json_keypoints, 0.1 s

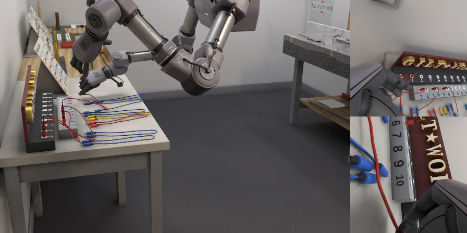R 559 -460 36, 66 -30 -68, 61 75 26, 0, tips 13 36 125, 21 57 126, 5 44 67, -12 41 59, -27 39 53. L 498 250 369, -33 -83 -46, -84 2 55, 96, tips 15 12 123, 26 -105 124, 5 -106 125, -16 -106 122, -40 -102 103. Base. Camera 500 1646 648, -17 -93 -34, -98 18 0
{"right": {"points": [479.8, -423.6, 118.2, 553.4, -467.6, 33.7, 565.5, -452.6, 38.8], "thumb": [12.6, 35.5, 124.8], "index": [21.3, 56.9, 126.2], "middle": [5.0, 43.6, 66.6], "ring": [-11.5, 40.9, 58.7], "little": [-27.4, 38.7, 53.3]}, "left": {"points": [536.8, 349.3, 423.9, 449.2, 251.6, 400.7, 546.1, 248.7, 337.0], "thumb": [15.1, 12.0, 123.1], "index": [25.9, -105.4, 124.4], "middle": [5.0, -106.2, 125.3], "ring": [-16.1, -106.3, 121.7], "little": [-39.7, -102.1, 103.2]}, "base": [0.0, 0.0, 0.000]}

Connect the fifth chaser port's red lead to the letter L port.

{"right": {"points": [477.9, -422.4, 122.5, 551.2, -466.3, 37.6, 563.4, -451.3, 42.8], "thumb": [14.9, 42.9, 122.7], "index": [20.8, 50.3, 124.0], "middle": [5.0, 43.5, 67.0], "ring": [-11.4, 40.6, 58.7], "little": [-27.2, 38.8, 53.2]}, "left": {"points": [536.7, 349.2, 423.4, 449.1, 251.5, 400.2, 546.0, 248.6, 336.6]}}
